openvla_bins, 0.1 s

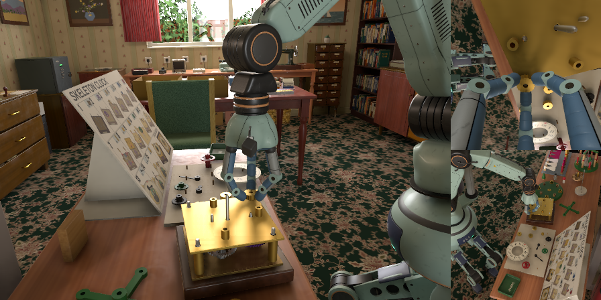R 47 76 588, 2 95 33, -81 -17 56, 19, tips 0 -17 146, 15 9 146, -15 9 146. Base. Camera 360, -2 -94 -33

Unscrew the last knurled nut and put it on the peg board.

128 128 128 127 88 114 7 128 128 128 128 128 128 128 128 128 128 128 128
